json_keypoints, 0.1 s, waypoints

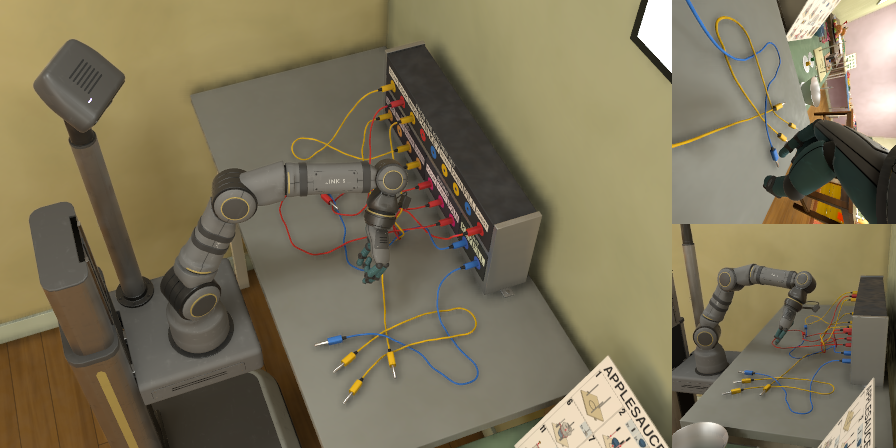R 410 -118 110, -46 17 -87, -9 -99 -15, 18, tips 12 18 104, 13 61 105, 6 36 62. Base. Camera 9 -1135 1580, 20 61 -77, 94 -34 -2
{"arm": {"points": [465.0, -138.9, 214.5, 411.7, -99.7, 112.6, 408.4, -137.0, 107.0], "thumb": [12.3, 18.0, 103.9], "index": [12.6, 60.7, 105.4], "middle": [5.6, 36.3, 62.0]}, "base": [0.0, 0.0, 0.000]}

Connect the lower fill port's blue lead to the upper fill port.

{"arm": {"points": [442.1, -198.9, 169.0, 365.3, -169.7, 79.4, 361.8, -207.9, 78.2], "thumb": [12.5, 18.5, 104.0], "index": [12.5, 60.6, 105.4], "middle": [5.6, 36.3, 62.2]}, "base": [0.0, 0.1, 0.000]}
